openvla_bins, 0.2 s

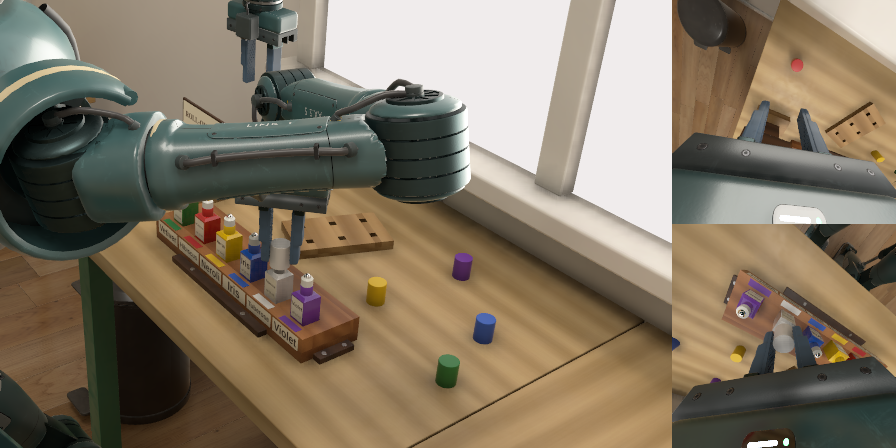R -70 34 1151, -7 86 50, -99 -11 6, 25. L -124 -238 1496, -7 87 49, 78 36 -51, 40. Base. Camera 699, 7 -87 -49

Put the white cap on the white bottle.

128 129 128 121 204 172 0 128 128 128 128 128 128 93 128 128 128
